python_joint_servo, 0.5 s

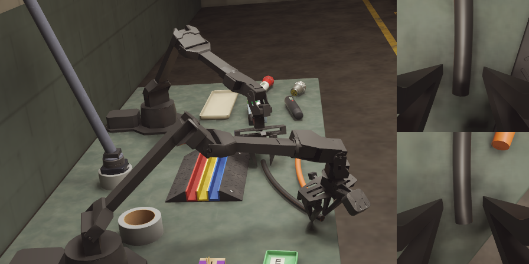R joints 15 50 54 18 83 65, 561 -269 13, -18 26 -95, 80 60 1, 38. L joints 45 39 73 11 57 136, 432 58 13, 3 -25 -97, -99 -12 -1, 38. Camera 448 -1539 746, -12 93 -36, 99 8 -10
right.servo_j([0.267, 0.864, 0.949, 0.311, 1.448, 1.141])
right.gripper.move(0.038)
left.servo_j([0.780, 0.682, 1.274, 0.184, 0.990, 2.380])
left.gripper.move(0.038)

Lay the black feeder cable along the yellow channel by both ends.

right.servo_j([0.265, 0.865, 0.949, 0.308, 1.455, 1.145])
right.gripper.move(0.010)
left.servo_j([0.780, 0.684, 1.274, 0.189, 0.994, 2.372])
left.gripper.move(0.010)
